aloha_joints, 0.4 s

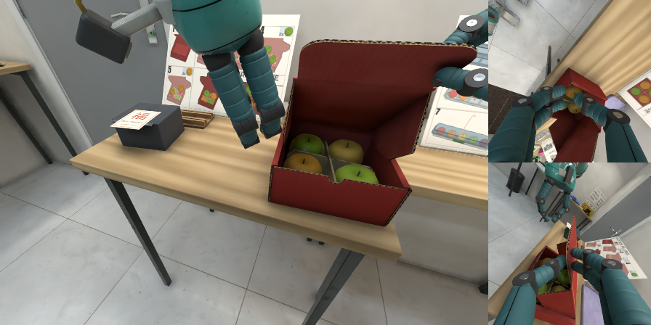R joints 51 66 -44 104 139 -45 -30, 458 -89 232, 6 95 -30, 70 18 69, 4, tips 0 -12 146, 12 9 147, -12 9 147. L joints 71 54 -55 138 -120 93 130, 379 91 179, 36 -17 -92, 77 62 19, 12, tips 0 15 145, 12 -14 146, -12 -14 146. Torso joints 470. Base. Head 20 37. Camera 189 30 274, 75 27 -61, 34 -94 0
[1.237, 0.934, -0.968, 2.405, -2.089, 1.614, 2.263, 0.09, 0.000, 0.015, 0.145, 0.012, -0.014, 0.146, -0.012, -0.014, 0.146, 0.888, 1.152, -0.766, 1.814, 2.430, -0.784, -0.526, 0.03, 0.000, -0.012, 0.146, 0.012, 0.009, 0.147, -0.012, 0.009, 0.147, 0.470, 0.000, 0.000, 0.000, 0.350, 0.650]

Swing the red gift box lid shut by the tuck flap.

[1.241, 0.945, -0.957, 2.382, -2.072, 1.599, 2.228, 0.09, 0.000, 0.015, 0.145, 0.012, -0.013, 0.146, -0.012, -0.014, 0.146, 0.835, 1.146, -0.729, 1.843, 2.402, -0.749, -0.613, 0.00, 0.000, -0.004, 0.143, 0.012, 0.002, 0.144, -0.012, 0.001, 0.144, 0.470, 0.000, 0.000, 0.000, 0.349, 0.648]
